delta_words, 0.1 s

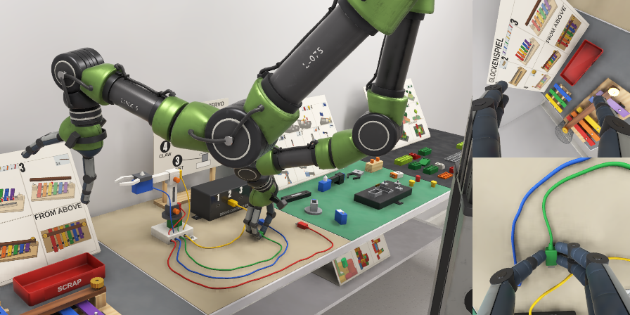R 101 688 1403, -3 100 3, -69 0 -73, 12, tips 0 -15 145, 12 14 147, -12 14 147. L -345 406 1050, -52 82 24, 79 57 -22, 126, tips 0 75 145, 12 -74 147, -12 -74 147. Base. Camera 706, 2 32 95, 100 -5 0

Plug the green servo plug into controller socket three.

R up 17 away 3 tipaway 0 close 12t500527485i500478490m500478490 L right 0 B500500500
